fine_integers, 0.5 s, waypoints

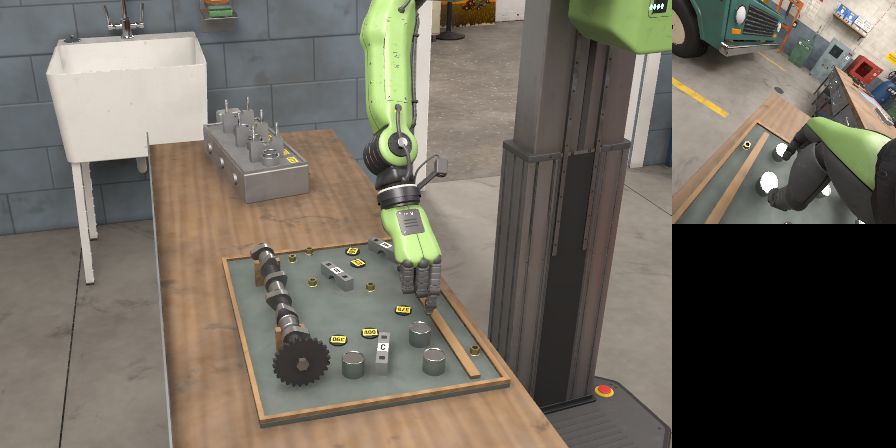R 369 -584 951, -2 4 -100, 99 -11 -3, 29, tips 15 17 124, 15 77 125, 6 43 74, -10 40 66. Base. Camera 1299 -1044 1562, -85 30 -43, 34 94 -1
36894,-58389,95148,-23059,-20642,-210,2863,1511,1662,12409,1486,7720,12545,615,4328,7448,-1005,4012,6557,0,0,0

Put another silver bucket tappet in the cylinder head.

37061,-58467,92772,-22941,-20658,-296,2878,1522,1616,12489,1556,7689,12544,611,4330,7460,-1006,4004,6556,-4,0,4
